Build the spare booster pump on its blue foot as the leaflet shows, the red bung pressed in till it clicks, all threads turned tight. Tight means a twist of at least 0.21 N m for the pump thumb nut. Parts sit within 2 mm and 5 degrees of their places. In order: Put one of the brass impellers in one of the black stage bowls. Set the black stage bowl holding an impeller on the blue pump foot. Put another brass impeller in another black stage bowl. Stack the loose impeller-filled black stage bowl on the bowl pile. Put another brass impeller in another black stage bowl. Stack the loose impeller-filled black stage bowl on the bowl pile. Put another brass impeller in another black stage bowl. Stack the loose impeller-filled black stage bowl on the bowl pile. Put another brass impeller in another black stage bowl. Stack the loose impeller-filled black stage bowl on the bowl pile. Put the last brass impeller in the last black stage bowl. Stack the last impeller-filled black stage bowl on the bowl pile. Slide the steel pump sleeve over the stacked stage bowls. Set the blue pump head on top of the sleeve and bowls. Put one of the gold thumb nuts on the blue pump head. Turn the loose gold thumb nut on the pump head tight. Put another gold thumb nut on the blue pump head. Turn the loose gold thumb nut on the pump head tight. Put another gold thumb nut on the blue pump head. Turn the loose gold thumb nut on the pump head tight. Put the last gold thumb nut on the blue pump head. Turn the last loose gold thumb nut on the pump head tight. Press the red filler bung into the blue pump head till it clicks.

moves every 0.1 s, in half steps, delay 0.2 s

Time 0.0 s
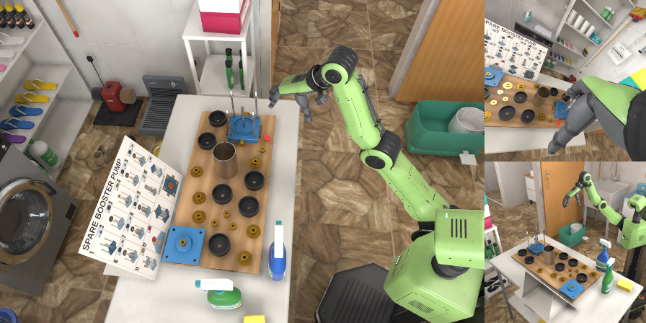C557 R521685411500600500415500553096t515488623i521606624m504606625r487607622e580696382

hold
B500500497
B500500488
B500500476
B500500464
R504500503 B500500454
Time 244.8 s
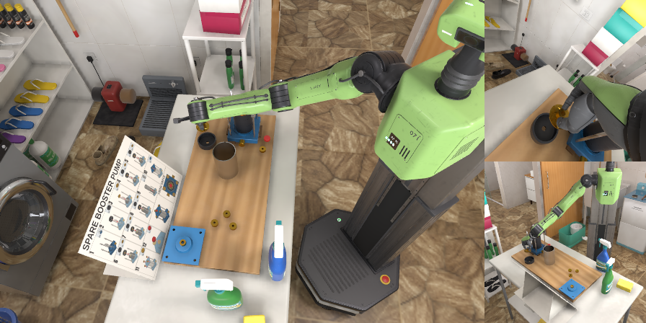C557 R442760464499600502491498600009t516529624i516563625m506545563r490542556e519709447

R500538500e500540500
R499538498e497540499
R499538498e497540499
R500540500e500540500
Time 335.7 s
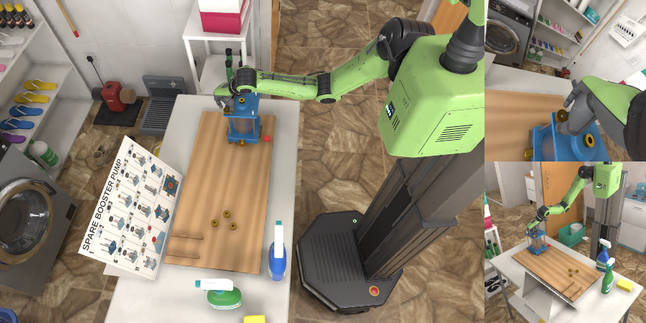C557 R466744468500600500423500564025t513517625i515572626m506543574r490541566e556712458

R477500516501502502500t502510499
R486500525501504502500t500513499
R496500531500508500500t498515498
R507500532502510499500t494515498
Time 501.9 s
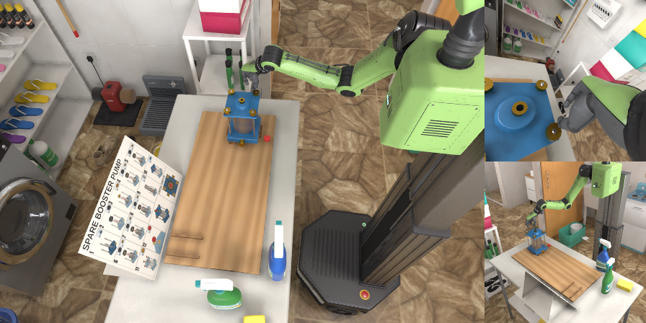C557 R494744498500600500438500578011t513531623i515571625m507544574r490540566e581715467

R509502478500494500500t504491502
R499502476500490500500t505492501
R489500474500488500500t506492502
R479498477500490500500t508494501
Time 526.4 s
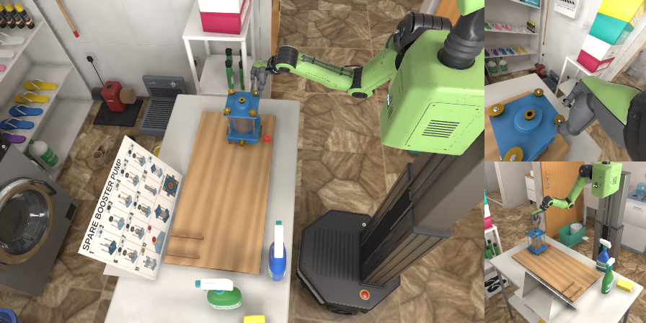C557 R497734489474596490462500593024t515519625i515573625m507543574r490540566e589716467

hold
hold
hold
B500500502
B500500510
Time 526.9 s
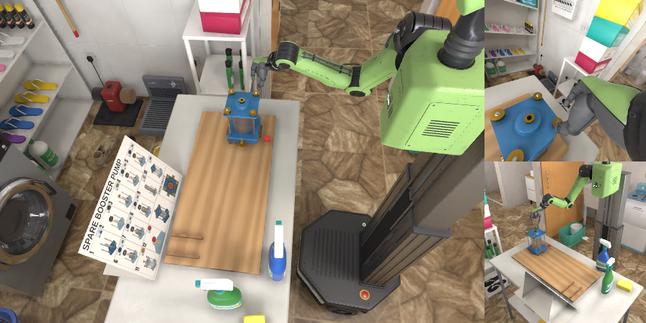C557 R497731489474596490464500593024t515519625i515573625m507543574r490540566e587716468

B500500523
B500500536
R496500497 B500500547
B500500556
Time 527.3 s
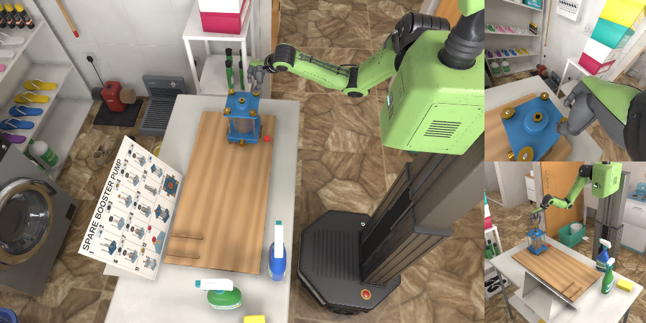C557 R491731482475596489458500591024t515519625i515573625m507543574r490540566e582716466

B500500564
B500500571
B500500575
B500500577
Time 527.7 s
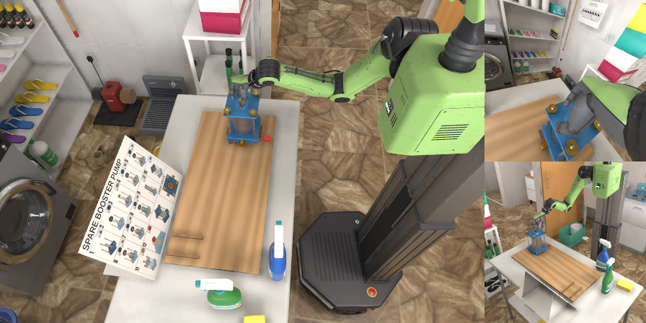C557 R477731462477596485444500583024t515519625i515573625m507543574r490540566e571716462

R499500498 B500500578
B500500577
B500500573
R502498499 B500500568
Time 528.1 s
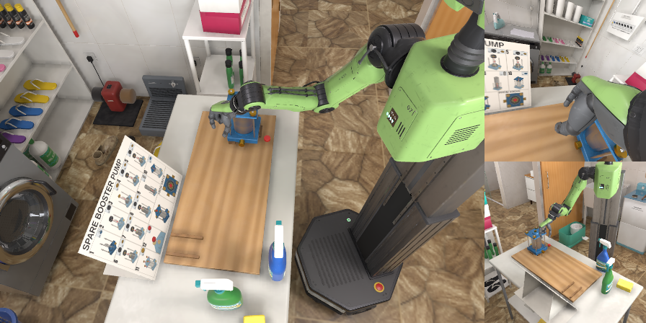C557 R462731429481596480426500568024t515519625i515573625m507543574r490540566e554716451

B500500561
B500500553
B500500542
R501500502 B500500530
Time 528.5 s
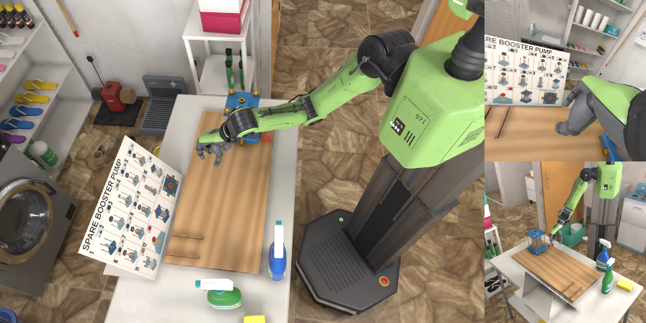C557 R456731396486596476414500550024t515519625i515573625m507543574r490540566e540716435

B500500519
R501500502
R501500502
hold
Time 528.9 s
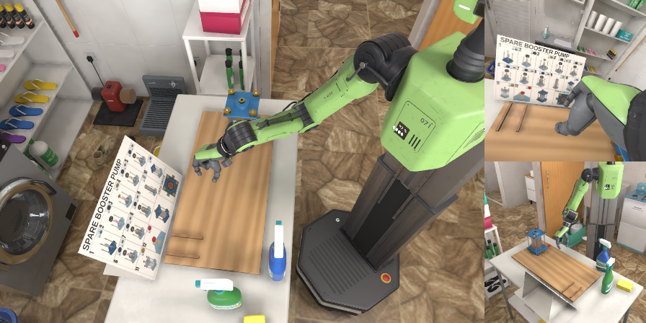C557 R456731387487596476411500545024t515519625i515573625m507543574r490540566e537716431

hold
hold
hold
hold
hold
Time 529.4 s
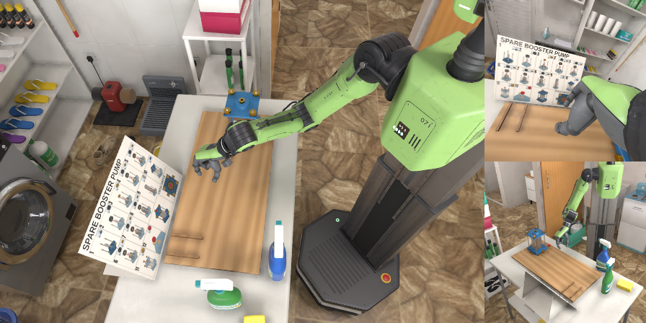C557 R456731387487596476411500545024t515519625i515573625m507543574r490540566e537716431

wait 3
R507510510501504497500
R517522520499510494500
R529536535500518491500
R538548548500524487500
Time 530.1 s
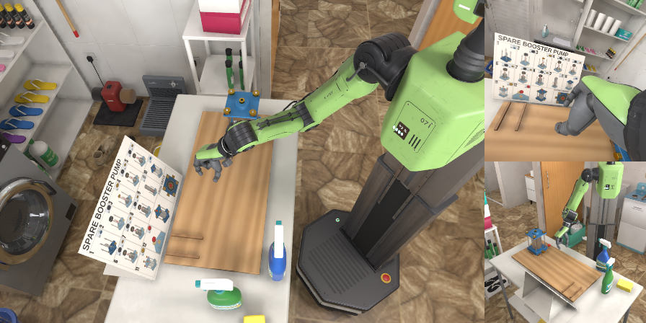C557 R457732389488596476412501547024t515519625i515573625m507543574r490540566e537716432

R546554560503528485500
R550554562503532485500
R553552565504532487500
R554550567505532488500
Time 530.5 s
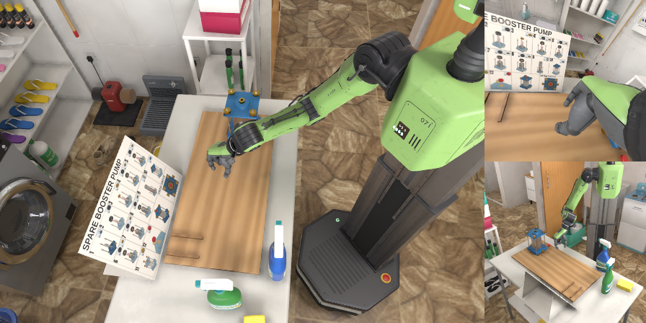C557 R467744401493598479425509565024t515519625i515573625m507543574r490540566e544716441

R555544569508532489500
R558540569510532488500
R559536569511532490500
R559532571512532494500
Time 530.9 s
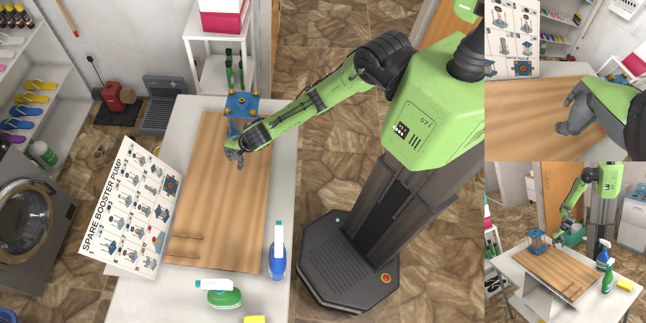C557 R477753414497599484441511580024t515519625i515573625m507543574r490540566e550714448

R559526573513532495500
R561522572513532495500
R561520572514532497500
R560518575517530498500
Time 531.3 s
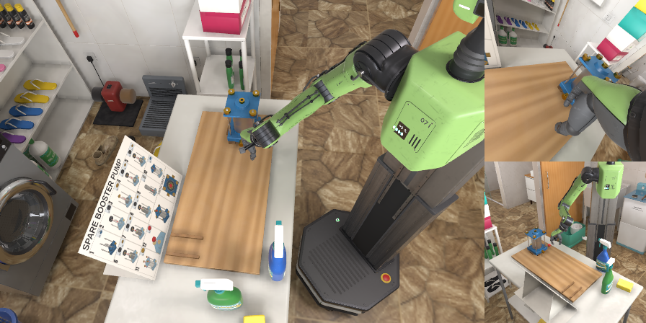C557 R490760430498600494462505592024t515519625i515573625m507543574r490540566e557711457

R555522578518528500500
R550530580518526500500
R535544579513520500500
R522552574509512500500
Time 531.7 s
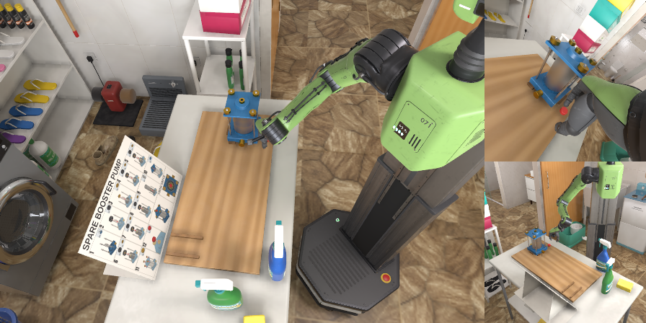C557 R504766449499600508485492599024t515519625i515573625m507543574r490540566e564705466

R510550560504506500500
R504540543
R501526524
R502512513500500500500
